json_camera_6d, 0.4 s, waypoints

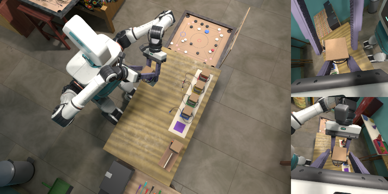R 5 -137 1052, 64 -14 75, 71 47 -52, 80. L 38 -113 1121, -7 79 61, -71 -47 52, 51. Base. Camera 1416, -7 -32 -95
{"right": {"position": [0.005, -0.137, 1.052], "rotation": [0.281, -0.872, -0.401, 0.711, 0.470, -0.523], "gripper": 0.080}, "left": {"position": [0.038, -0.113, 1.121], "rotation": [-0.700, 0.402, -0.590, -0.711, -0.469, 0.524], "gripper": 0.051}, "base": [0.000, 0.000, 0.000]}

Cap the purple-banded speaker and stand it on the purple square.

{"right": {"position": [-0.041, -0.106, 1.023], "rotation": [0.280, -0.872, -0.401, 0.711, 0.469, -0.524], "gripper": 0.080}, "left": {"position": [0.039, -0.111, 1.120], "rotation": [-0.686, 0.412, -0.600, -0.725, -0.459, 0.514], "gripper": 0.042}, "base": [0.000, 0.000, 0.000]}
